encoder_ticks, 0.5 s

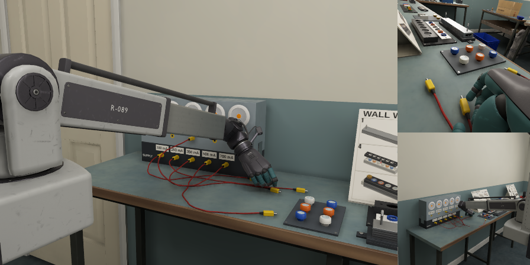R joints 0 77 269 -45 -87 148, 788 -157 837, 36 -33 -87, -67 -74 0, 19, tips 16 21 105, 17 75 105, 6 36 86, -9 32 78, -18 32 70. Torso joints 672. Base. Camera -220 -567 1205, 81 56 -18, 57 -82 1
2049,2926,269,1536,1055,3737,19,16,21,105,17,75,105,6,36,86,-9,32,78,-18,32,70,672,0,0,2048

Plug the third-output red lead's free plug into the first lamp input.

2059,2915,266,1534,1069,3737,19,16,21,105,16,75,105,6,37,86,-9,32,78,-18,32,70,672,0,0,2048
